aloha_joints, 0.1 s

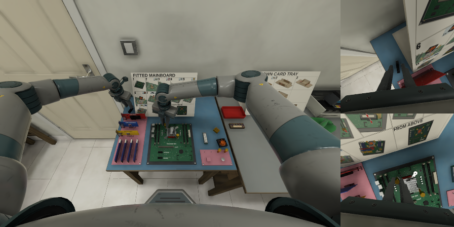R joints 78 11 -103 92 -103 75 -71, 555 31 72, 0 0 -100, -42 -91 0, 17. L joints 78 41 -102 80 -102 57 -156, 717 295 56, 20 -7 -98, -35 -94 0, 29. Torso joints 804. Base. Head 0 52. Camera 132 2 722, 61 0 -79, 0 -100 0
[1.355, 0.711, -1.783, 1.401, -1.779, 0.999, -2.723, 0.23, 1.362, 0.193, -1.795, 1.614, -1.798, 1.317, -1.235, 0.13, 0.804, 0.000, 0.000, 0.000, -0.001, 0.906]

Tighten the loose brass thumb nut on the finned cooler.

[1.355, 0.711, -1.783, 1.401, -1.780, 0.999, -2.722, 0.23, 1.329, 0.199, -1.751, 1.613, -1.827, 1.356, -0.678, 0.00, 0.805, 0.000, 0.000, 0.000, -0.001, 0.905]
